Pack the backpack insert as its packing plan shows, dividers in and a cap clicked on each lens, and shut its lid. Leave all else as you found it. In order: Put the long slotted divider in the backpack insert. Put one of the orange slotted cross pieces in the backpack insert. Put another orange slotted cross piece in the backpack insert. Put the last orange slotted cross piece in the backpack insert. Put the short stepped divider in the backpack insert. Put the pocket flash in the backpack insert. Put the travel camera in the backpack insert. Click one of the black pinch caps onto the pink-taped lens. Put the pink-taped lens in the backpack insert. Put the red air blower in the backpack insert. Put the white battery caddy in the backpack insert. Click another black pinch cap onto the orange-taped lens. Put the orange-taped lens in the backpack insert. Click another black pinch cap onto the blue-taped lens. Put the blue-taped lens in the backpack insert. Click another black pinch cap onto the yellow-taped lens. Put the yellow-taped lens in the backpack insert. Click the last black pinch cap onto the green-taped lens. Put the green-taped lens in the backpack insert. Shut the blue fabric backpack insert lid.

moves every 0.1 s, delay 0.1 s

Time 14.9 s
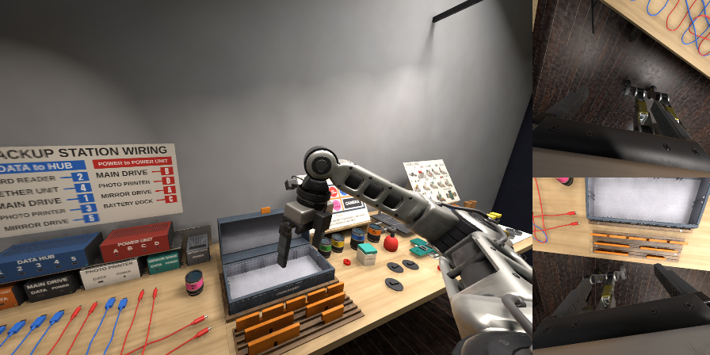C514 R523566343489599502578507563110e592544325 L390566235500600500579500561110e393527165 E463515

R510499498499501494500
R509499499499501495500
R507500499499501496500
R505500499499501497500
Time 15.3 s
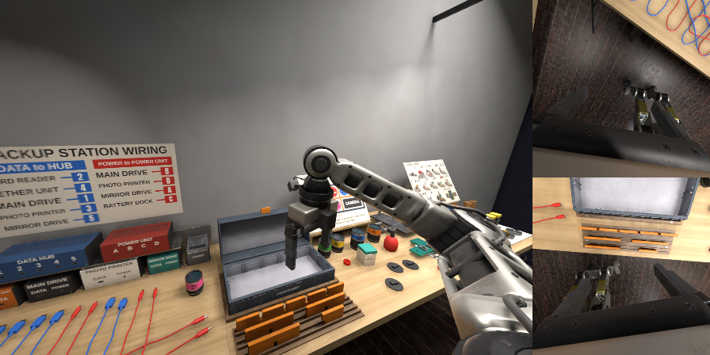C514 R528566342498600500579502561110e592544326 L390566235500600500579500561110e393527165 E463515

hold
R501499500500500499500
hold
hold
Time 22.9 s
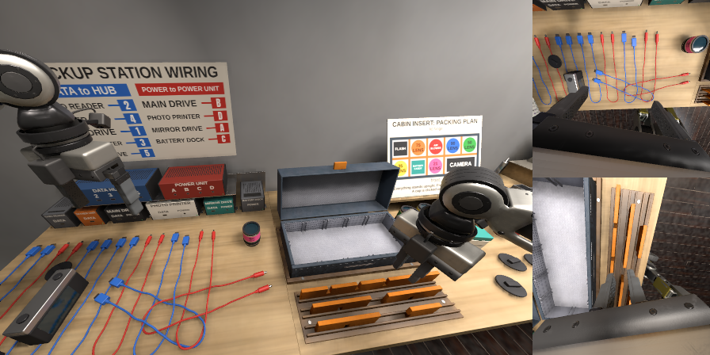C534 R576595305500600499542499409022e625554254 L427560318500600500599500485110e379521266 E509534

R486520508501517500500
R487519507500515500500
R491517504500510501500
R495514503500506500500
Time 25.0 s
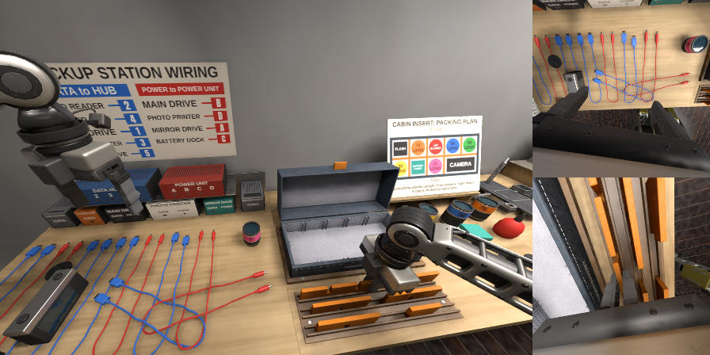C534 R569618309500600500513500401007e619565258 L427560318500600500599500485110e379521266 E509534

hold
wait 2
R500490500
R500478500
R500464501
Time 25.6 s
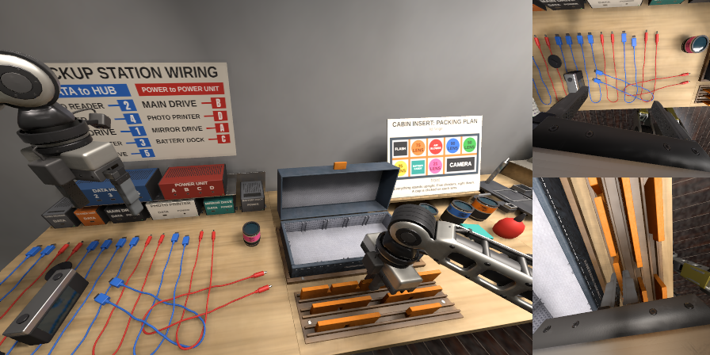C534 R569615309500600500512500401007e619564258 L427560318500600500599500485110e379521266 E509534

R500458505
R497468521
R495482539
R494493549
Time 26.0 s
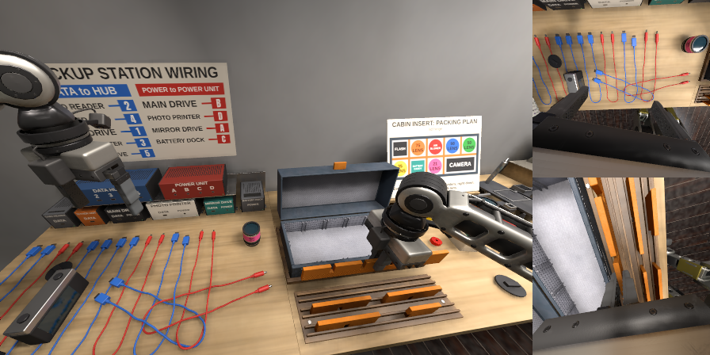C534 R568600318500600500513500401007e616560267 L427560318500600500599500485110e379521267 E509534

R494499551500500500500
R495502547
R495504540
R497509526e486497514
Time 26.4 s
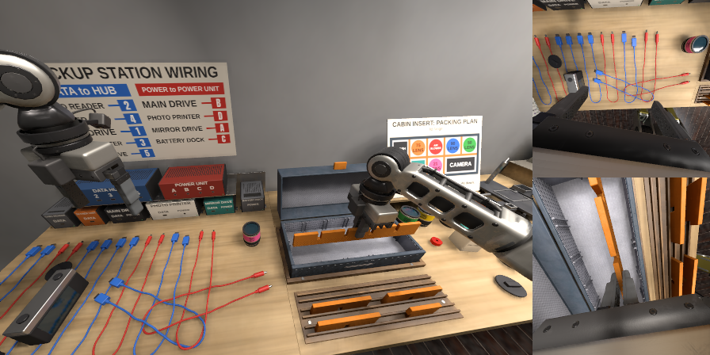C534 R565600336500600499512499401007e607559278 L427560318500600500599500485110e379521266 E509534

R499513513
R500509505
R500504501
R500501500
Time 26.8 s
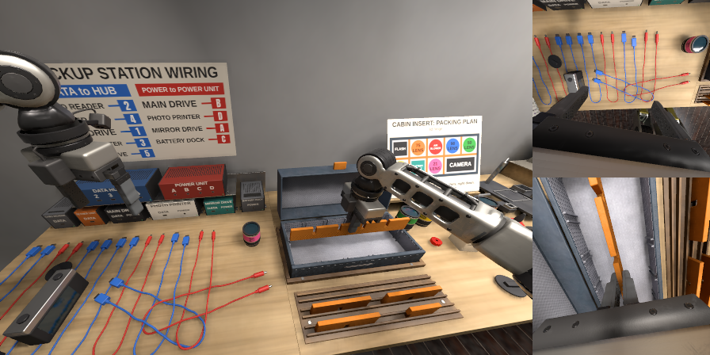C534 R565603342500600500513500401007e603559281 L427560318500600500599500485110e379521266 E509534

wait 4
R500501500
R499503500
R499505500
R499505500
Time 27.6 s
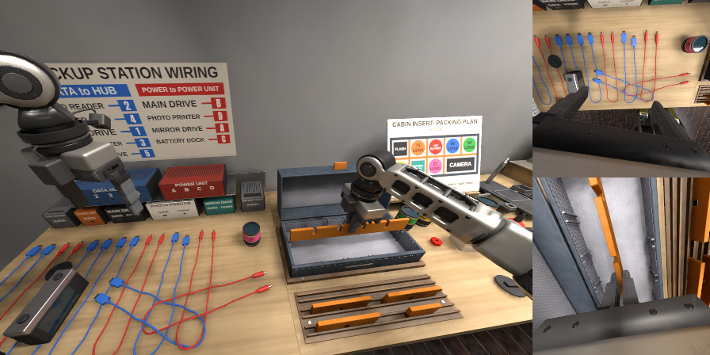C534 R564605341500600500513500401007e603560281 L427560318500600500599500485110e379521266 E509534

R500505500
R500506500
R500506500
R500506500
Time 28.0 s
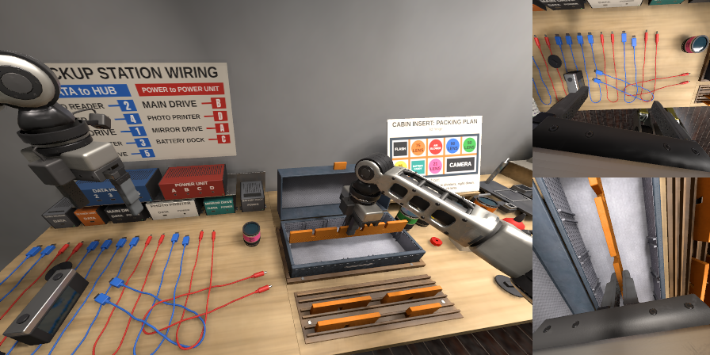C534 R564607342500600500512500401007e603561281 L427560318500600500599500485110e379521266 E509534

R500506500
R500505499
R500505500
R500505500
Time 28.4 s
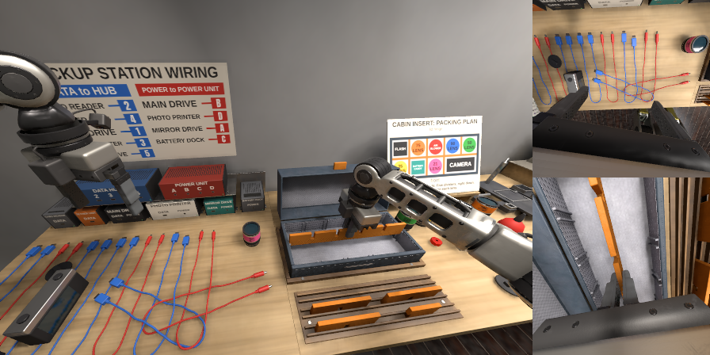C534 R564609341500600500513500401007e603562281 L427560318500600500599500485110e379521266 E509534

R500506500
R500506500
R500506500
R500505500
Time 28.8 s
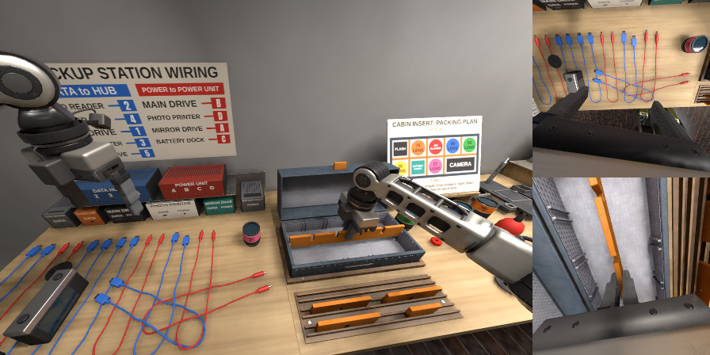C534 R564612341500600500513500401007e602562280 L427560318500600500599500485110e379521266 E509534

R500505500
R500506500
R500506500
R500505500
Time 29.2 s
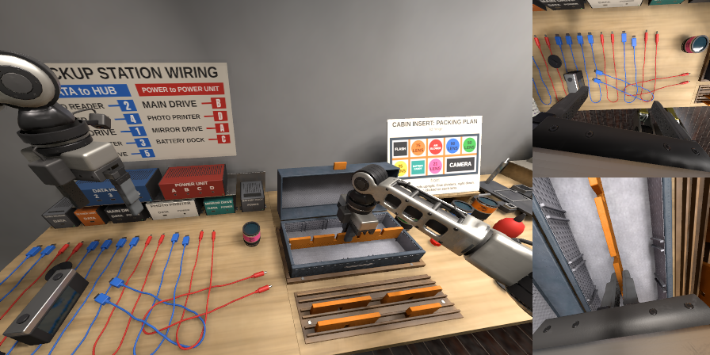C534 R564614341500600500513500401007e602563280 L427560318500600500599500485110e379521266 E509534

R500505500
R500506500
R500506500
R500505500
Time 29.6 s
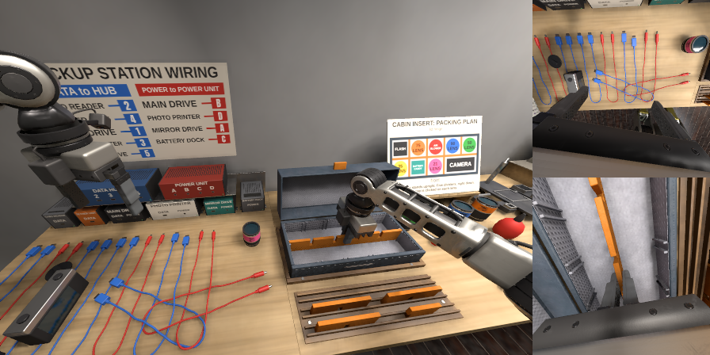C534 R564617341500600500512500401007e602564280 L427560318500600500599500485110e379521266 E509534

R500504500
hold
R500500501
R500500500
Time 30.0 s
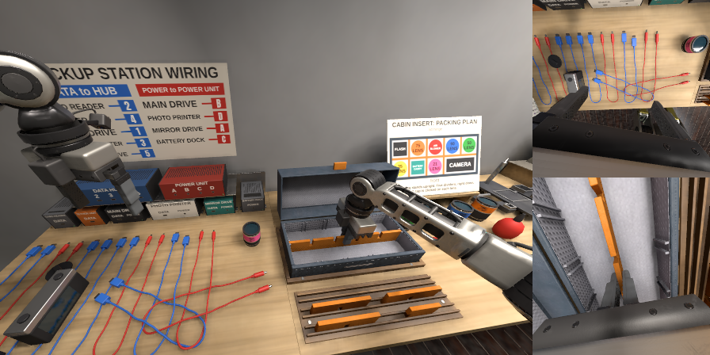C533 R564617342500600500512500401007e602565280 L427560318500600500599500485110e379521267 E509534

hold
hold
hold
hold
R500500500500500500515
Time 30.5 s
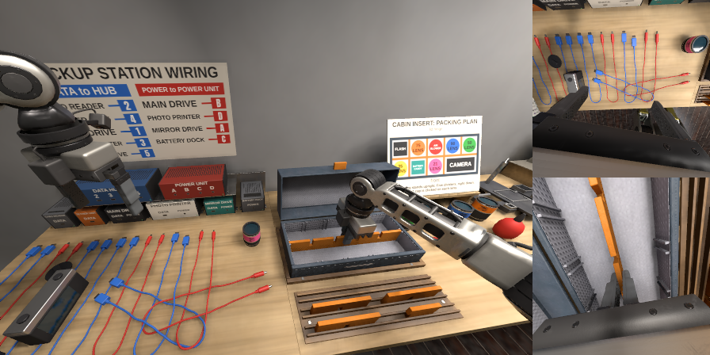C534 R564617341500600500513500401007e602565280 L427560318500600500599500485110e379521266 E509534

hold
hold
hold
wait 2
R500490500
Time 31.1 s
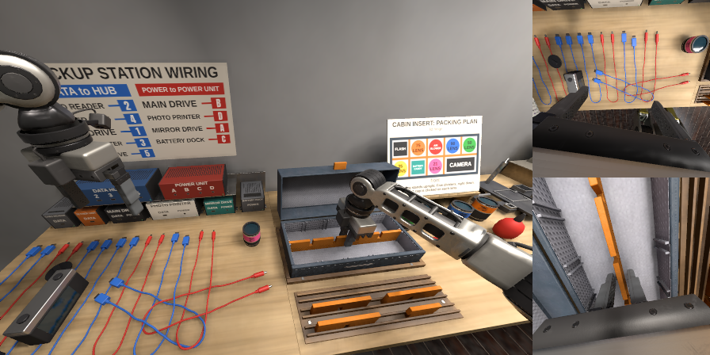C534 R564617341500600500513500401022e602565280 L427560318500600500599500485110e379521266 E509534

R499479499
R497467495500500501500
R494463489
R487474475
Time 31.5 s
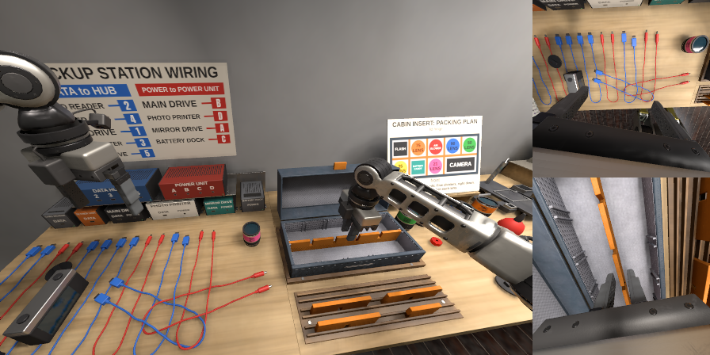C534 R563606340499600500512500401022e603562280 L427560318500600500599500485110e379521266 E509534

R480490462e510501490
R477501456e512499489
R476506454e510501490
R475507453e505507491
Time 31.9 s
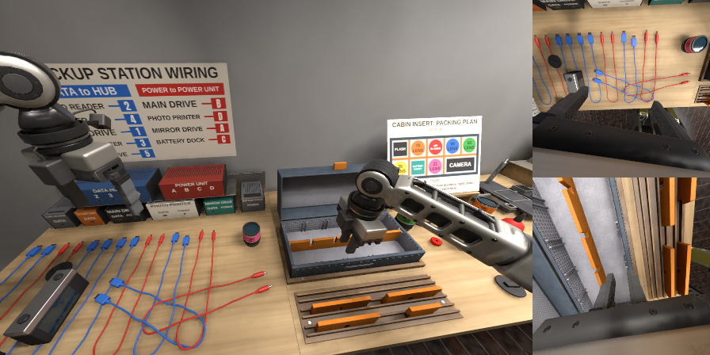C534 R555602324500600501513501401022e607561277 L427560318500600500599500485110e379521266 E509534

R475507454e501511492
R477507456e498511494
R480507461
R485509472
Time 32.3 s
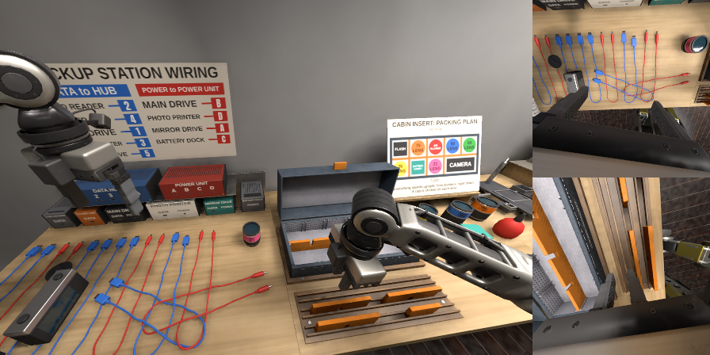C534 R545605304500600501513501401022e609565273 L427560318500600500599500485110e379521267 E509534

R491510484
R496506493
hold
hold
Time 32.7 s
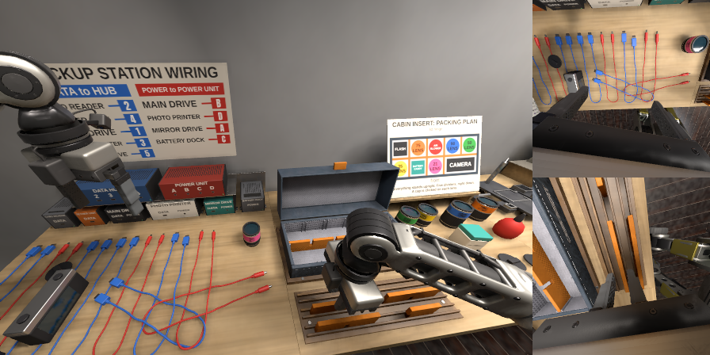C534 R541608298499600500512500401022e607568272 L427560318500600500599500485110e379521266 E509534

hold
R500500500
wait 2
R500507500
R500513500
R500516499
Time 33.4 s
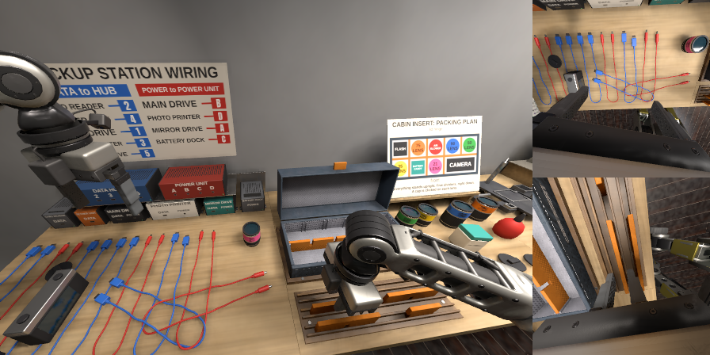C534 R541610298499600500513500401022e607569271 L427560318500600500599500485110e379521266 E509534

R500517499
R500516499
R500513500
R500507500
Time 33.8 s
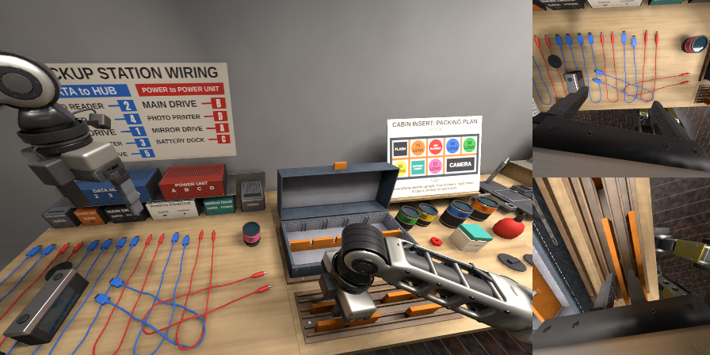C534 R541618298499600500513500401022e607572269 L427560318500600500599500485110e379521266 E509534

hold
hold
R500500500500500499478
hold
